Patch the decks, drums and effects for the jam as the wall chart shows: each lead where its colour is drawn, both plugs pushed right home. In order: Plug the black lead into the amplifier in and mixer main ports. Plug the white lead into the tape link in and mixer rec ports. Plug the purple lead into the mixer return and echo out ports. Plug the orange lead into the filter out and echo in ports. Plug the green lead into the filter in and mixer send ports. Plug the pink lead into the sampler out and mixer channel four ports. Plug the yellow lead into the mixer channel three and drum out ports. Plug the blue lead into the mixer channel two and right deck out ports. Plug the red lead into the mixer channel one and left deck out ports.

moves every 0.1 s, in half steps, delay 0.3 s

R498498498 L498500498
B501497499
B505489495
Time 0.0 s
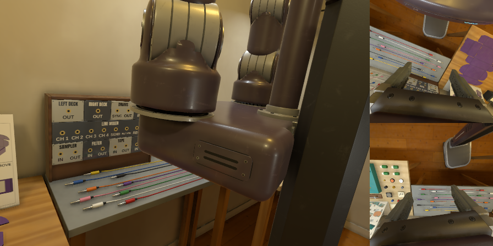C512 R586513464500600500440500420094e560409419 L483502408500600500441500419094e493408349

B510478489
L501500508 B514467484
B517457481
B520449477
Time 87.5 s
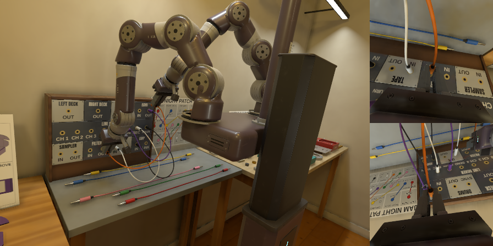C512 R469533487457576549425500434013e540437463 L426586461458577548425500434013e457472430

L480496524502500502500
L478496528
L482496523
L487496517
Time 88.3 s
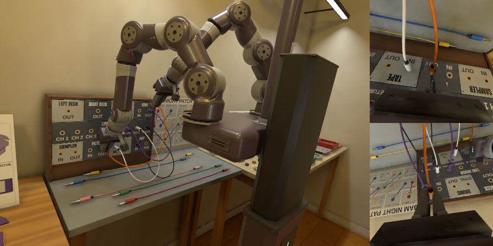C512 R469533486457576549425500434013e540437463 L422586465459579546425501433013e457472434

L498498504504500504515
L500498504504500504510
L504500500
hold
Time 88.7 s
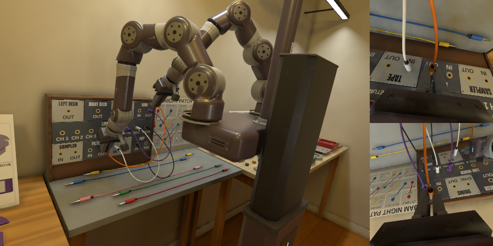C512 R469533487457576549425500434013e540437463 L422586465459579546426500433013e457472434

R501500494500500500500 L506492495
R481512486 L511474489
R461526483 L518450481
R463540491 L522428476500502500500
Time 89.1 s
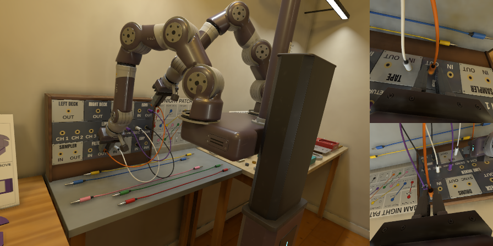C512 R469533487458576548425500434013e540437464 L422586466458577547426500433023e457472434

R476544500 L522414474
R492528503 L520406474
L518404475
L518402477
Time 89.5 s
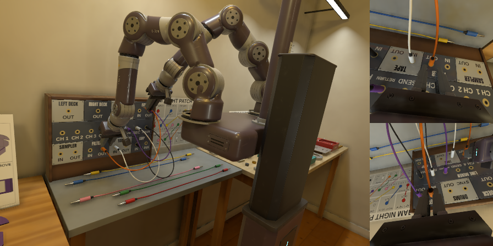C512 R462539485458577549424501434013e533443462 L425577462458577548425500434023e461463429

R504498500 L516402477
L514406477
L514412477
L514426481500502502500
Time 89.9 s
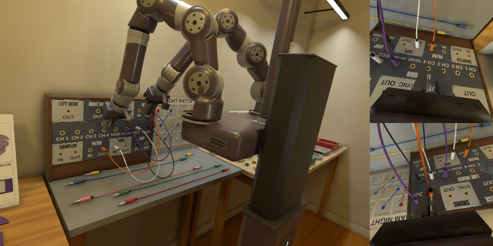C512 R461543485458577548425500434013e531445462 L428556456458577548425500434023e473445422

R502498500 L509442487
L507468493500500500500
hold
hold
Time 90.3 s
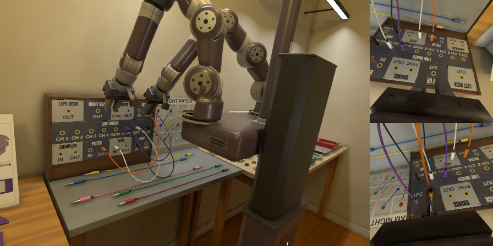C512 R461543485458577548425500434013e531445462 L431538452458577548425500434023e487432415

hold
L502496500
R502498502
R497498508
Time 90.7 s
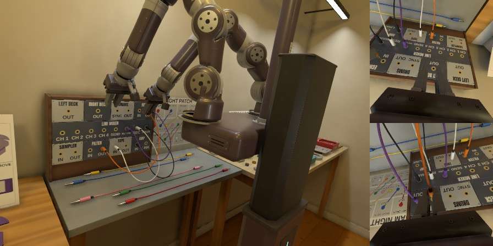C512 R461543485458577548425500434013e530445462 L431534451458577548425500434023e490429414

R493500513
R491500517
R489498515
R491498513
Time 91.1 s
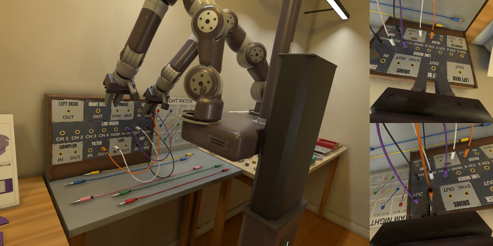C512 R460543486458577548425500434013e530446462 L431534451458577548425500434023e491429414

R495498510 L504498500
hold
R502498502
hold
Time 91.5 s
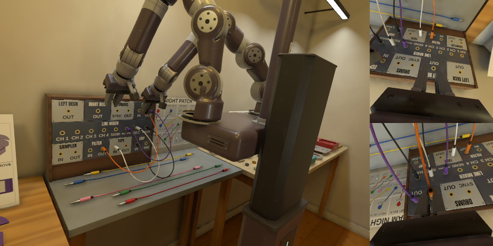C512 R457543490458577548425500434013e529447464 L431534451458577548425500434023e491429414

hold
R495498508
R489498517
R482498523
R482498523
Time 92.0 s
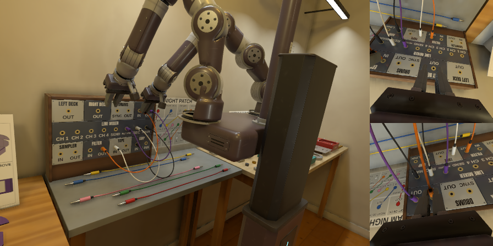C512 R457543490458577548425500434013e528447465 L431534451458577548425500434023e491429414

R478496526
R476498528
R482498521
R485498517
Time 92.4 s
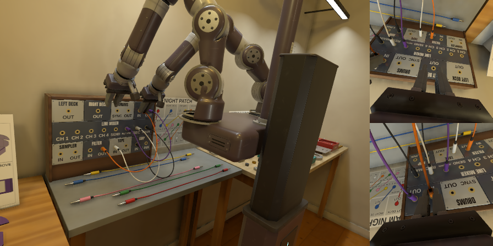C512 R455543493458577548425500434013e527448466 L432533450458576549425500434023e491429414

hold
hold
R493496509
R498496504504500504514
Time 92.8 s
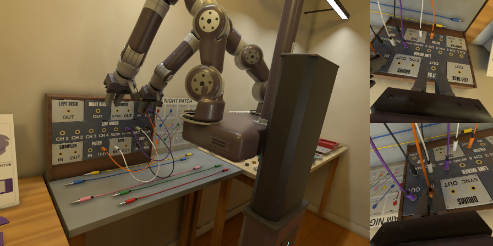C512 R453543494459578547425500434013e526449468 L432533450458576549425500434023e491429414

R500496502502500502510
R506496499
R523474494
R545456492
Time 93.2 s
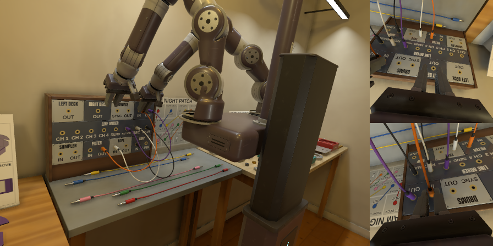C512 R453543495458577548425500434027e527448467 L431534451458577548425500434023e490429414

R568456506502508500500
R584468523500516500500
R587482535500526500500
R587494541500534498500 L502498502
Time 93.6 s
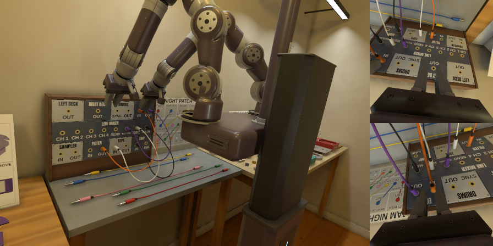C512 R457538494458577548425500434023e531444467 L431534451458577548425500434023e491429414

R585500541500538498500 L507498509500496500500
R585504539500540500500 L517498515500492500500
R587510537500540500500 L526498522500490500500
R587518535500538498500 L532496529502490500500
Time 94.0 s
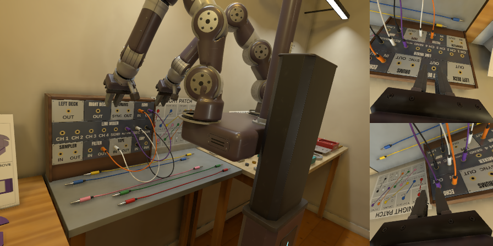C512 R475534500466577555415500448023e540437468 L431534451458577548425500434023e490429414

R586530531500538498500 L534496531502488500500e525498510
R580538527500540498500 L535498533500486500500
R576546522500540498500 L537500535500484500500e525498512
R573552518500538500500 L539500535502484498500e517496515
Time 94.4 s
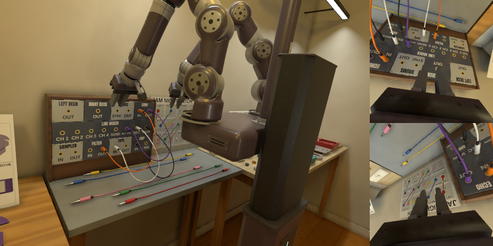C512 R493536508483577562404500474023e544435470 L436533456454576546430500429023e496429415

R571554516500538500500 L537498535502486498500e512494521
R569554516500538498500 L537500537500486498500e508496525
R569556514500536498500 L537500537500484500500
R569558514500536500500 L537498535502484500500
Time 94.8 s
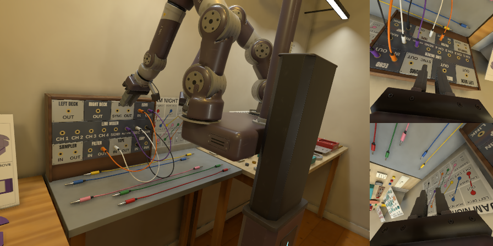C512 R509546512501577564400500502023e539439472 L443533463449576540438500421023e501429418

R567556514500536500500 L535498533502486498500
R567554512500538500500 L534498531502486498500
R567556512500538500500 L530498527500486500500
R567556512500536500500 L526498522500490500500
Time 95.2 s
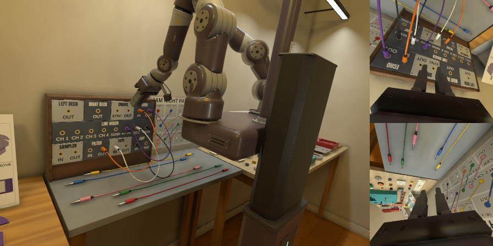C512 R524559515520577561405500530023e531447476 L451534470445576533448500415023e503428424

R567556512500536500500 L522498520502492500500
R567556510500536500500 L517498515502494500500
R565558512500532502500 L509498509
R561564511500526502500e504564549 Le500500504
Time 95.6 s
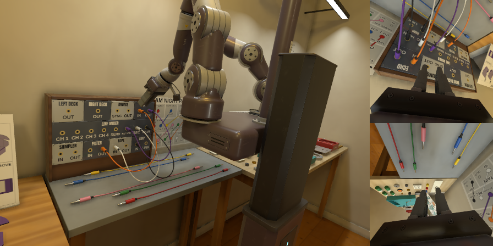C512 R538571518536576553417500556023e525458484 L457534476442577528457499410023e505428430

R555574509500514500500 L504498498500500498500
R546582508
R530574505
R514558501
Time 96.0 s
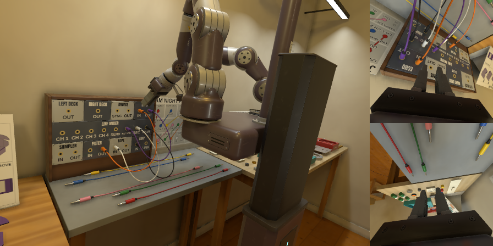C512 R553585521548576543433500574023e524471495 L459534479441576526459500409023e505428432

R504532498 Le502504496
hold
hold
R500498500
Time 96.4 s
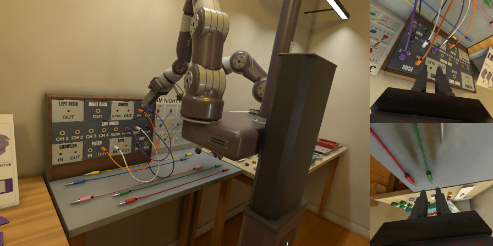C512 R560601522550576542435501576023e523488500 L459533479442577526459500409023e505428432

R500502500 L500500498
R502512500
R502524498
R502530498
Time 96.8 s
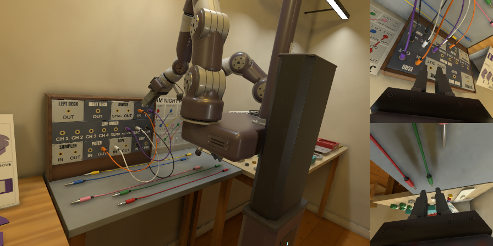C512 R560603522549576542434500575023e523489500 L459533478442577526459500409023e506428431

R502530498
R500524498
R500518500
hold
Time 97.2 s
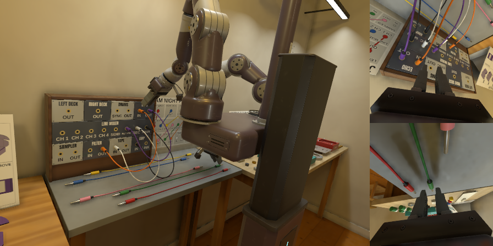C512 R560607522549576542434500575023e523494500 L459534478442577526459500409023e506428432

hold
hold
hold
R500500498500500500478
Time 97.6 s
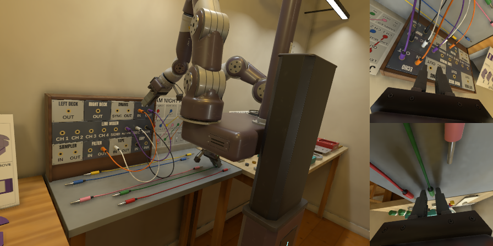C512 R560612522549576542434500575023e522498501 L459534478442577526459500409023e506428432

hold
hold
hold
hold
hold
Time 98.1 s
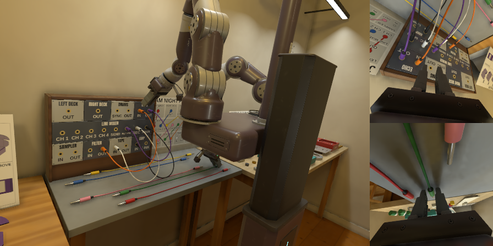C512 R560612522549576542434500575023e522499501 L459534478442577526459500409023e506428432

hold
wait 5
R510472505
R517442513
R528424522
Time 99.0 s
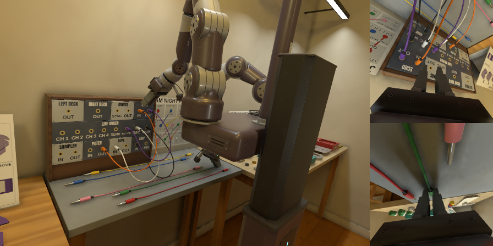C512 R560612522549576542434500575013e522499501 L459534478442577526459500409023e506428432

R538414529
R541410534
R543410536 L506498501500498500500
R543412536 L527498508500488500500
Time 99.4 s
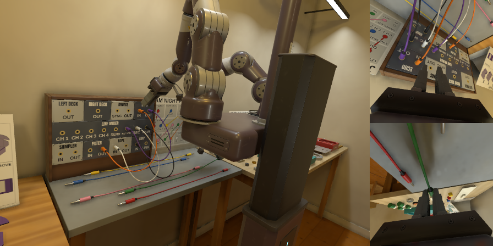C512 R564599525548577542434500575013e526488504 L459534478442577526459500409023e506428432

R543410536 L553498518500478500500
R543410536 L574498526500472500500
R545412534 L586498531500468500500
R543412534 L590500530500464500500
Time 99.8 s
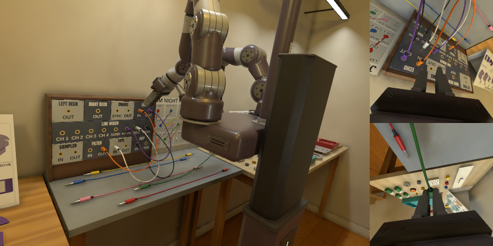C512 R573580533548577542434500575013e539468510 L463534480440577523465500406023e507428433

R541410536 L590504528500464498500
R541410534 L590514526500464498500
R540414531 L585528519500464498500
R532428527 L572550508500464498500
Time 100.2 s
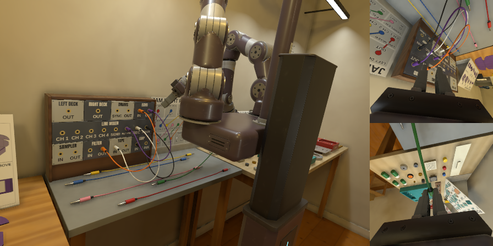C512 R582561541548577542434500575013e555449510 L481533486435576507489500401023e516431442

R523446518 L556570497500464498500
R511470509 L537584487500464498500
R504488502 L522590480502464498500
L514592475502464498500
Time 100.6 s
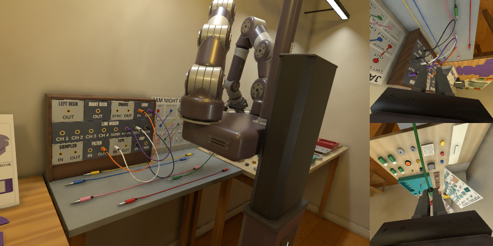C512 R589545547548577542434500575013e569435503 L499541489436576489517500401023e526439454

L512594473502464498500
L512592473500464498500
L514592473500466498500
L514594477502472498500
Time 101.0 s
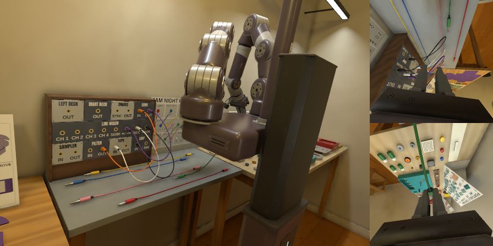C512 R591542548549576542434501575013e571433500 L504561485441576472543500410023e530453468

L512594479502478498500
L510596481502488498500
L507594485
L505580490
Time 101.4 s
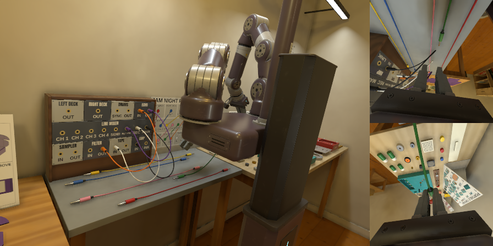C512 R591542548549576542434501575013e571433500 L507582480449576459563500422023e531471478

L502560494
L500532498
hold
hold
